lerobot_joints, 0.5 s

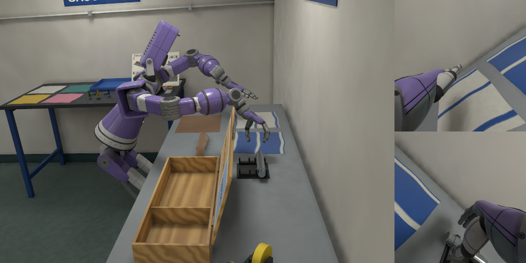R joints 128 52 -94 78 -117 67 -149, 663 -364 967, -2 -24 -97, 100 -8 0, 53, tips 15 13 124, 21 81 125, 4 81 126, -13 81 122. L joints 146 45 -114 110 64 -62 75, 587 145 983, 9 0 -100, -100 0 -9, 30, tips 56 -104 74, 27 -144 97, 5 -154 102, -18 -145 98. Torso joints 362. Base. Camera 588 -1914 1628, -12 92 -37, 99 10 -6
{"right_j1.pos": 127.7, "right_j2.pos": 52.3, "right_j3.pos": -93.6, "right_j4.pos": 78.1, "right_j5.pos": -117.2, "right_j6.pos": 67.2, "right_j7.pos": -148.7, "right_grip.pos": 56, "right_thumb_x.pos": 15.1, "right_thumb_y.pos": 12.6, "right_thumb_z.pos": 124.5, "right_index_x.pos": 20.8, "right_index_y.pos": 80.7, "right_index_z.pos": 125.2, "right_middle_x.pos": 3.9, "right_middle_y.pos": 81.3, "right_middle_z.pos": 125.7, "right_ring_x.pos": -12.7, "right_ring_y.pos": 81.4, "right_ring_z.pos": 121.7, "left_j1.pos": 146.5, "left_j2.pos": 44.7, "left_j3.pos": -114.0, "left_j4.pos": 110.3, "left_j5.pos": 63.6, "left_j6.pos": -62.1, "left_j7.pos": 75.0, "left_grip.pos": 31, "left_thumb_x.pos": 55.7, "left_thumb_y.pos": -103.8, "left_thumb_z.pos": 74.2, "left_index_x.pos": 27.1, "left_index_y.pos": -143.6, "left_index_z.pos": 97.2, "left_middle_x.pos": 4.6, "left_middle_y.pos": -153.6, "left_middle_z.pos": 101.9, "left_ring_x.pos": -18.2, "left_ring_y.pos": -144.7, "left_ring_z.pos": 97.6, "t1.pos": 362.1, "forward.pos": 0.0, "left.pos": 0.0, "turn_left.pos": 0.0}

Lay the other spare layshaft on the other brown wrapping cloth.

{"right_j1.pos": 126.1, "right_j2.pos": 53.6, "right_j3.pos": -93.9, "right_j4.pos": 70.6, "right_j5.pos": -118.0, "right_j6.pos": 63.4, "right_j7.pos": -155.4, "right_grip.pos": 56, "right_thumb_x.pos": 15.2, "right_thumb_y.pos": 12.3, "right_thumb_z.pos": 124.5, "right_index_x.pos": 20.7, "right_index_y.pos": 80.9, "right_index_z.pos": 125.2, "right_middle_x.pos": 3.9, "right_middle_y.pos": 80.8, "right_middle_z.pos": 125.6, "right_ring_x.pos": -12.6, "right_ring_y.pos": 81.2, "right_ring_z.pos": 121.7, "left_j1.pos": 146.5, "left_j2.pos": 44.7, "left_j3.pos": -114.0, "left_j4.pos": 110.3, "left_j5.pos": 63.6, "left_j6.pos": -62.1, "left_j7.pos": 75.0, "left_grip.pos": 31, "left_thumb_x.pos": 55.8, "left_thumb_y.pos": -103.5, "left_thumb_z.pos": 74.4, "left_index_x.pos": 27.1, "left_index_y.pos": -143.6, "left_index_z.pos": 97.2, "left_middle_x.pos": 4.6, "left_middle_y.pos": -153.7, "left_middle_z.pos": 101.7, "left_ring_x.pos": -18.1, "left_ring_y.pos": -144.7, "left_ring_z.pos": 97.5, "t1.pos": 362.1, "forward.pos": 0.0, "left.pos": 0.0, "turn_left.pos": 0.0}
